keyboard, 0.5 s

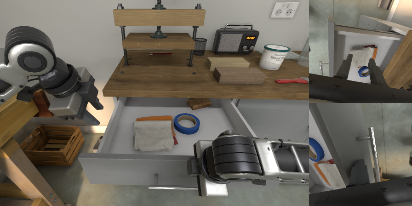R 116 398 233, -5 91 41, -2 41 -91, 0. L -159 262 323, 18 91 36, 3 -37 93, 38. Base. Head 0 35. Camera 473, 0 57 82, 100 0 0

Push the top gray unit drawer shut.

R> d1 w32 i4
